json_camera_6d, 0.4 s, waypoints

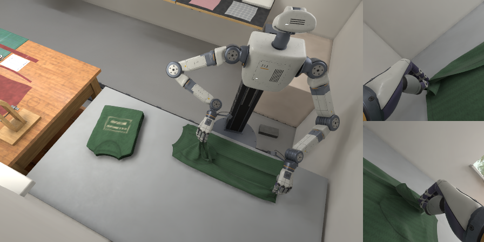R 137 116 1357, -21 81 54, -37 45 -81, 0, tips 15 45 122, 22 50 125, 3 49 126, -13 47 122, -28 49 109. L 521 388 1252, -22 81 54, 37 -44 82, 0, tips 17 -40 124, 21 -53 127, 3 -47 125, -13 -47 122, -28 -49 109. Base. Camera 1299, 4 -54 -84
{"right": {"position": [0.137, 0.116, 1.357], "rotation": [0.904, 0.376, -0.203, -0.370, 0.449, -0.813], "gripper": 0.000, "thumb": [0.015, 0.045, 0.122], "index": [0.022, 0.050, 0.125], "middle": [0.003, 0.049, 0.126], "ring": [-0.013, 0.047, 0.122], "little": [-0.028, 0.049, 0.109]}, "left": {"position": [0.521, 0.388, 1.252], "rotation": [-0.904, -0.376, 0.204, 0.370, -0.445, 0.816], "gripper": 0.000, "thumb": [0.017, -0.040, 0.124], "index": [0.021, -0.053, 0.127], "middle": [0.003, -0.047, 0.125], "ring": [-0.013, -0.047, 0.122], "little": [-0.028, -0.049, 0.109]}, "base": [0.000, 0.000, 0.000]}

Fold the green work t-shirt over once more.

{"right": {"position": [0.141, 0.116, 1.381], "rotation": [0.904, 0.375, -0.204, -0.362, 0.420, -0.832], "gripper": 0.000, "thumb": [0.021, 0.079, 0.101], "index": [0.018, 0.028, 0.114], "middle": [0.005, 0.036, 0.118], "ring": [-0.013, 0.047, 0.122], "little": [-0.027, 0.050, 0.109]}, "left": {"position": [0.522, 0.388, 1.261], "rotation": [-0.903, -0.379, 0.203, 0.362, -0.416, 0.834], "gripper": 0.000, "thumb": [0.021, -0.079, 0.101], "index": [0.019, -0.026, 0.113], "middle": [0.006, -0.036, 0.119], "ring": [-0.013, -0.048, 0.122], "little": [-0.027, -0.049, 0.109]}, "base": [0.000, 0.000, 0.000]}
